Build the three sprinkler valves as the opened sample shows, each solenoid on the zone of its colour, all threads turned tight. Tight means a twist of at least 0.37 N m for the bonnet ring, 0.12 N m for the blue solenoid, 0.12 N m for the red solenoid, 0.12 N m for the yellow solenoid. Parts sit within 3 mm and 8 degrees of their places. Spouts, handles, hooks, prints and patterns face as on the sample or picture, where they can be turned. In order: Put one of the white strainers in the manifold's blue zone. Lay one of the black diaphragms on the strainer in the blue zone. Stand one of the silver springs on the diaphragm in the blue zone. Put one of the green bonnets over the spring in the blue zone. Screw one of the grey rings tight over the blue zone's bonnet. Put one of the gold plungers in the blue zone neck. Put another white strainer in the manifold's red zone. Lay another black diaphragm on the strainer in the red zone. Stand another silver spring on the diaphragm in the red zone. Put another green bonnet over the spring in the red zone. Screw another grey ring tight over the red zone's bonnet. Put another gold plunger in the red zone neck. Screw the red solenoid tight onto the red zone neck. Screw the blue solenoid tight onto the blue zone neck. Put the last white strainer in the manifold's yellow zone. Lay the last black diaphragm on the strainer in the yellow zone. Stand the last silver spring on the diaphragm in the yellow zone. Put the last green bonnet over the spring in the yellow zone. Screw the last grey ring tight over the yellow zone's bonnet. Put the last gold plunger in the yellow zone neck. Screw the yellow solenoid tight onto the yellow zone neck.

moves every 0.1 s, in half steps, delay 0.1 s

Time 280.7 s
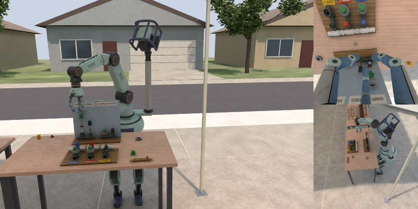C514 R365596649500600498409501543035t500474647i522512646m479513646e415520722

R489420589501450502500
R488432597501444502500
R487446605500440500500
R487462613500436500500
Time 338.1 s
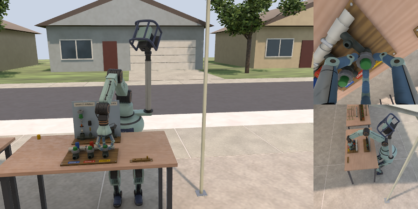C514 R416655608500600500525500403042t500471646i525514646m475515646e425551685

R500502500500604500500
R500502500500602500500
R500502500500602500500
R500502500500602500500
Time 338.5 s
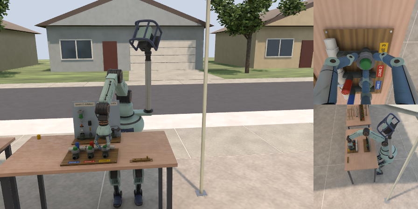C514 R416655608500600500442500419042t500471646i525514646m475515646e425551685

R500502500500604500500
R500502500498604501500
R500502500498602501500
R500502500500602500500
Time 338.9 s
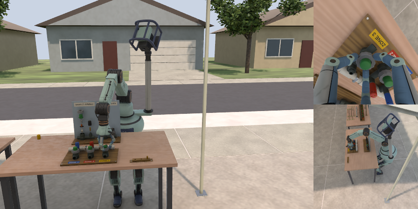C514 R416655608500600500403500475042t500471646i525514646m475515646e425551685

R500502500500604500500
R500502500500604500500
R500502500500604500500
R500502500500604500500
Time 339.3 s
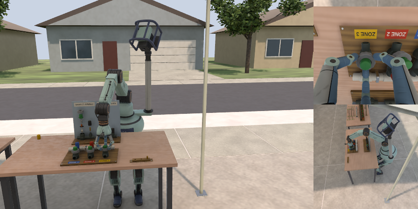C514 R416655608500600500419500558042t500471646i525514646m475515646e425551685

R500502500500602500500
R500502500500592500500
R500502500500578500500
R500502500500558500500
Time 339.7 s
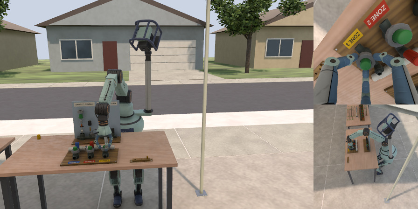C514 R416655608500600500468500595042t500471646i525514646m475515646e425551685

R500502500500540500500
R500502500500520500500
hold
hold
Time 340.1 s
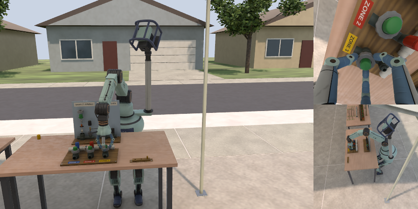C514 R416655608501600500493500600042t500471646i525514646m475515646e425551685

R502502499501494502500t500510496i487492495m511493496
R502502499501488502500t500504499i496497499m504498499
R500502500500474500500t500499500i501500500m499501500
R500502500499456498500t500497500i503501500m498502500
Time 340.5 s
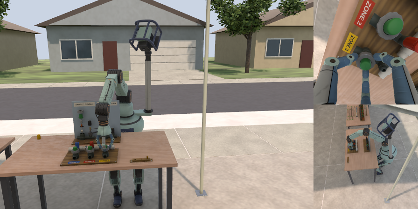C514 R416655608500600500483500599044t500470647i525515647m474515646e425551685

R500502500500428500500t500495500i504502500m496503500
R500502500500404500500t500493500i507504500m494504500
R502500499500394500500i505503500m496502501
R500498500500392500500t500497500
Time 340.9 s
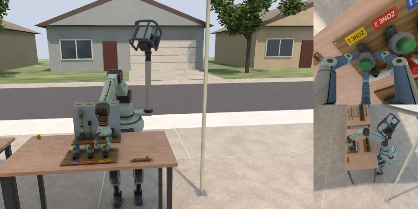C514 R416655608500600500434500575055t500464647i530517647m469518646e425551685

R500498500500392500500
R500500500500394500500
R500500500502394499500
R500500500502394499500
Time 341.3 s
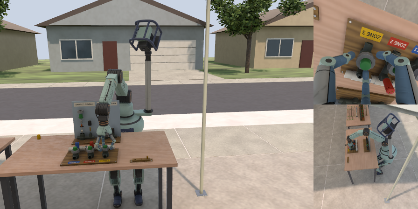C514 R416655608500600500400500504058t500463647i532519647m468518647e425551685

R500500500500392500500
R500500500500392500500
R500500500500392500500
R500500500500392500500
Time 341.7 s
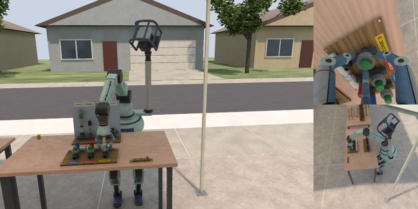C514 R416655608500600500429500430058t500463647i532519647m468518647e425551685

R500500500502392499500
R500500500502392499500
R500502500500392500500
R500500500500392500500
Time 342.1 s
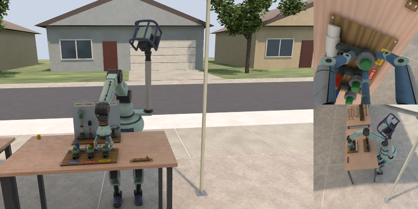C514 R416655608500600500502500400058t500463647i532519647m468518647e425551685

R500500500500392500500
R500500500500392500500
R500500500500394500500
R500500500500392500500
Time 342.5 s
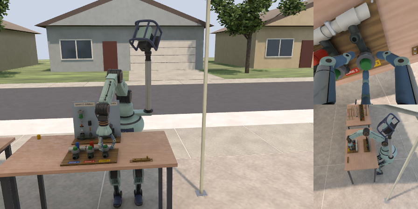C514 R416655608500600500574500433058t500463647i532519647m468518647e425551685

R500500500500392500500
R500500500500394500500
R500500500501394502500
R500500500501394502500
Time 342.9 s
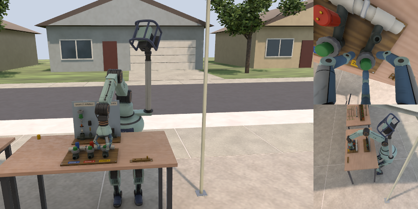C514 R416655608500600500600500507058t500463647i532519647m468518647e425551685

R500500500500392500500
R500500500500396500500
R500500500500408500500
R500500500502422499500
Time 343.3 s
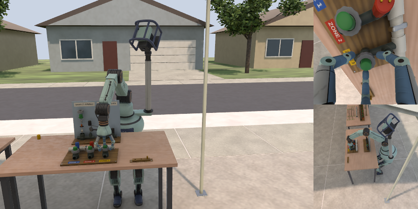C514 R416655608500600500558500581058t500463647i532519647m468518647e425551685

R500500500500444500500
R500500500500462500500
R500500500500480500500
R500500500
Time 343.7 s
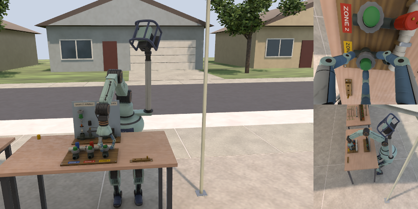C514 R416655608500600500531500595058t500463647i532519647m468518647e425551685

hold
hold
R500500500500502500500t500505500i496497500m505497500
R500500500500506500500
R500500500500508500500t500505500i496497500m505497500
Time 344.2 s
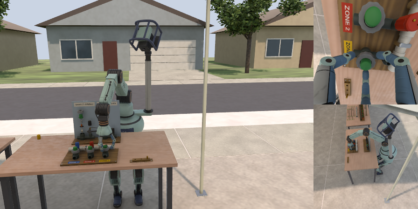C514 R416655608500600500531500595057t500463647i532518647m469518647e425551685

R500500500500512500500t500505500i495498500m505497500
R500500500500524500500t500505500i495498500m505497500
R500500500500540500500t500505500i495498500m502499500
R500500500500552500500t500502499i497498499m504497498
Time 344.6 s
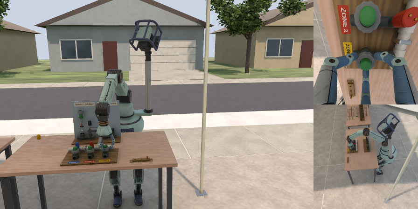C514 R416655608500600500542500591045t500469647i527515647m474515647e425551685

R500502500500562500500t500507497i490495496m510493495
R500502500500580500500t500512495i484491493m516490493
R500500500500594500500t500514495i483491492m517489492
R500500500500598500500i483491493
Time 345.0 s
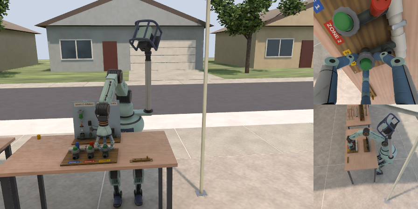C514 R416655608500600500580500560043t500470646i526514646m475515646e425551685

R500500500500602500500m516490493
R500500500500604500500
R500500500500602500500
R500500500500600500500
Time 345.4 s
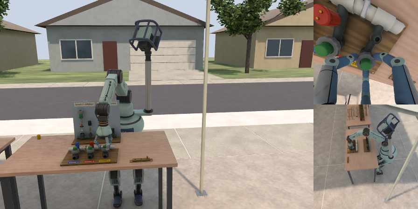C514 R416656608500600500598500479042t500471646i525514646m475514646e425551685

R500500500500602500500
R500500500500602500500
R500500500500604500500
R501500502500602500500
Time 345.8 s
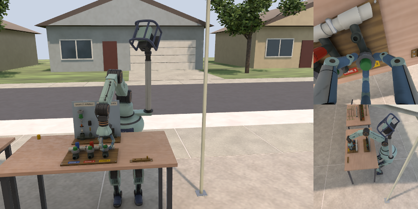C514 R416656608500600500564500423042t500471646i525514646m475514646e425551685

R501498502500600500500
R500500500500600500500
R500500500500602500500
R500498500500604500500
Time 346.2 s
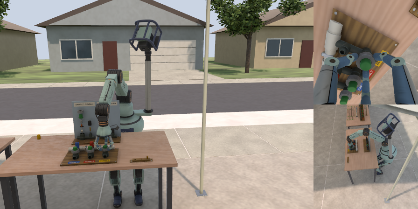C514 R416656608500600500482500402042t500471646i525514646m475515646e425551685

R500500500500600500500
R500500500498602501500
R501500502498602501500
R502500499500602500500
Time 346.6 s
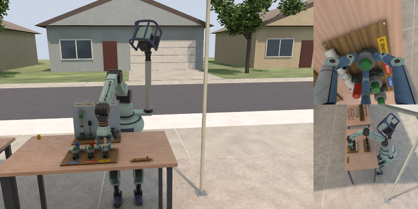C514 R416656608500600500425500434042t500471646i525514646m475515646e425551685

R502500499500602500500
R500498500500600500500
R500500500500602500500
R500500500500604500500m516489493
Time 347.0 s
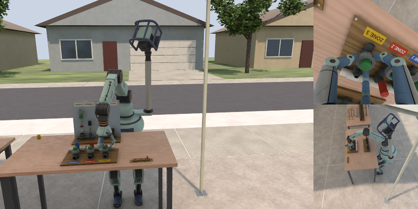C514 R416656608500600500401500515042t500471646i525514646m475515646e425551685

R500498500500602500500
R500500500500602500500
R500500500498598501500
R500500500500590503500
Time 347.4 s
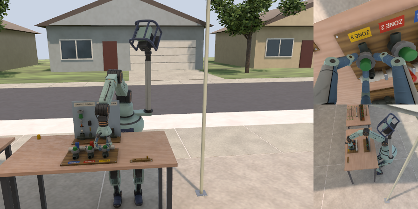C514 R416656608501600500432500573042t500471646i525514646m475515646e425551685

R500500500500576500500
R500498500500558500500
R500498500500538500500
R500500500500520500500
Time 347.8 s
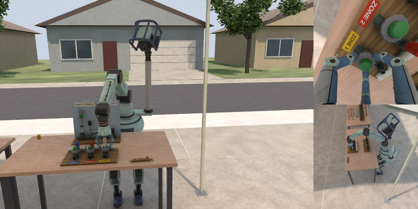C514 R416656608500600500486500599042t500471646i525514646m475514646e425551685

hold
hold
R500498500500496500500t500510497i488494495m512491495
R500498500500490500500t500503499i496498499m504497499
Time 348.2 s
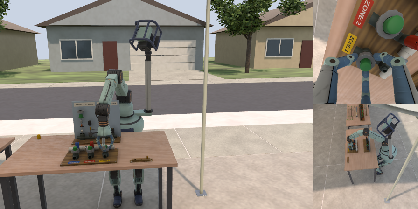C514 R416656608500600500492500600042t500471646i525514646m475514646e425551685

R500500500500476500500t500499500i501500500m499501500
R500500500500458500500t500497500i503501500m498502500
R500500500500428500500t500495500i505502500m496503500
R500500500500406500500t500493500i506503500m494504500
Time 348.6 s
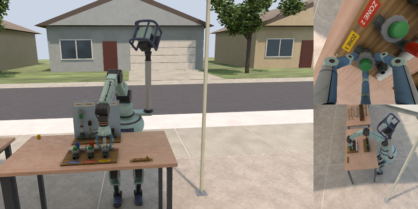C514 R416656608500600500473500596046t500469646i527516646m473515647e425551685

R500500500500396500500t500495500m495503500
R500500500500392500500m497502500
R500500500500394500500
R500500500502392499500
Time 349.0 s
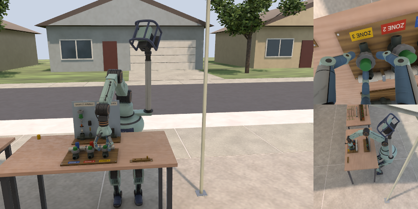C514 R416656608500600500415500552058t500463646i532519647m468518647e425551685

R500500500502392499500
R500500500500392500500
R500500500500394500500
R500500500500392500500
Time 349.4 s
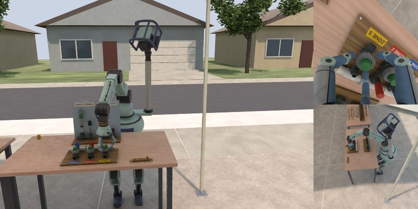C514 R416656608500600500407500464059t500463646i532519647m468519647e425551685

R500500500500392500500
R500500500500392500500
R500500500500394500500
R500500500500394500500
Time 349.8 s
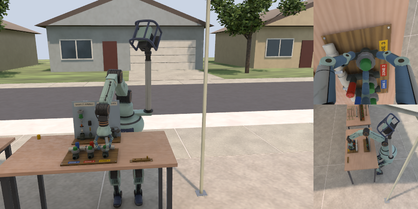C514 R416656608500600500454500411059t500463646i532519647m468519647e425551685

R500500500500392500500
R500500500500392500500
R500500500500394500500
R500500500501394502500
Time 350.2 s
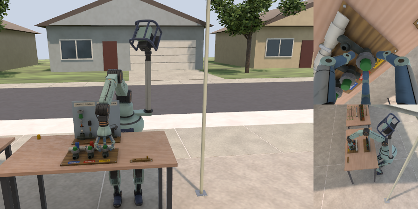C514 R416656608500600500533499406059t500463646i532519647m468519647e425551685

R500500500501392502500
R500500500502394499500
R500500500502394499500
R500500500500394500500
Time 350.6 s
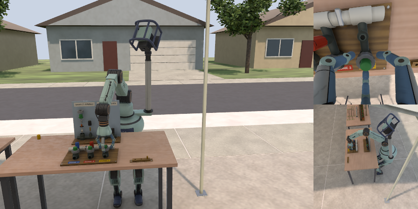C514 R416656608500600500591500458059t500463646i532519647m468519647e425551685

R500500500500392500500
R500500500500394500500
R500500500500394500500
R500500500500396500500
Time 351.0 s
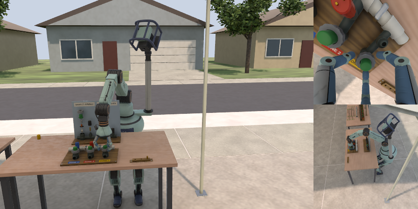C514 R416656608500600500593500538059t500463646i532519647m468519647e425551685

R500500500500406500500
R500500500500422500500
R500500500500444500500
R500500500500464500500
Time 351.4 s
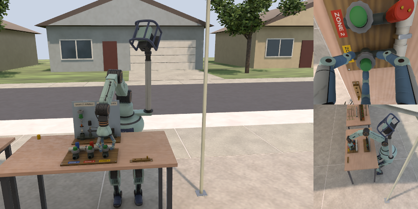C514 R416656608500600500546500589059t500463646i532519647m468519647e425551685

R500500500500480500500
hold
hold
R500500500500504500500t500505500i496498500m505497500
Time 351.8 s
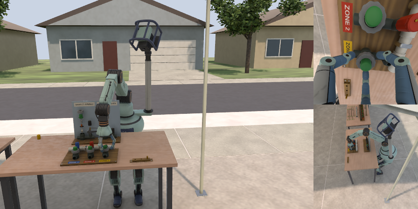C514 R416656608500600500530500595059t500463646i532519647m468519647e425551685

R500500500500506500500
R500500500500508500500i496498500
R500500500500512500500t500505500i496498500m505497500
R500500500500524500500i496497500m505497500
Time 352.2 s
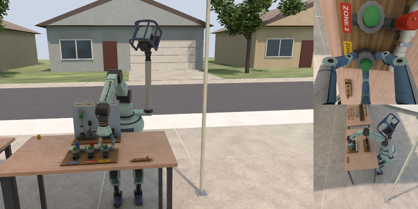C514 R416656608500600500535500594049t500467646i529517646m472516647e425551685

R500500500500540500500t500504500i496497500
R500500500500552500500t500499500i499499500m500500499
R500500500500564500500t500505498i493497498m507495497
R500500500500580500500t500511496i486493495m514491494
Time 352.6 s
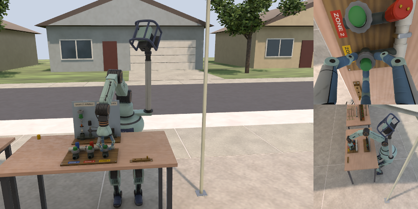C514 R416656608500600500558500581045t500469647i527515647m474516647e425551685

R500500500500592500500t500516494i481490491m519488491
R500500500500600500500i482491492m518488492
R500500500500602500500
R500500500500604500500
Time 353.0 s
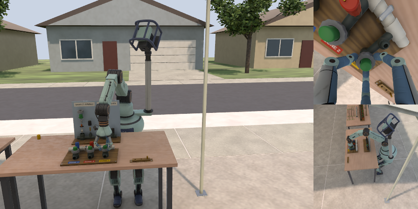C514 R416656608500600500598500518042t500471646i525514646m476514646e425551685

R500500500500602500500
R500500500500602500500
R500500500500602500500
R500500500500602500500
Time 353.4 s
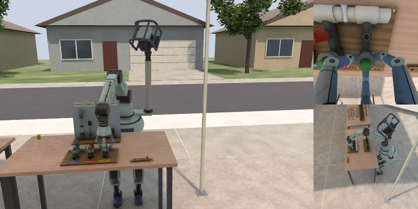C514 R416656608500600500583500445042t500471646i525514646m475514646e425551685

R501500502500604500500
R501500502500600500500
R500500500500602500500
R500500500500602500500
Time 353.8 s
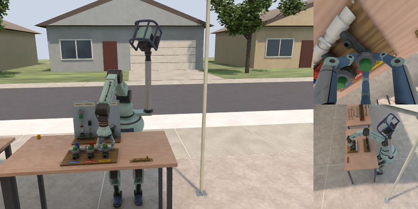C514 R416656608500600500521500402042t500471646i525515646m475514646e425551685

R500500500500604500500
R501500502500602500500
R501500502500604500500
R500500500500602500500
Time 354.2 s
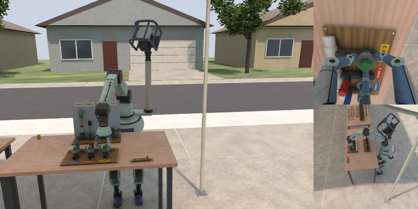C514 R416656608500600500455500411042t500471646i525515646m475514646e425551685

R500500500500602500500
R500500500500600500500
R500500500500602500500
R500500500498602501500
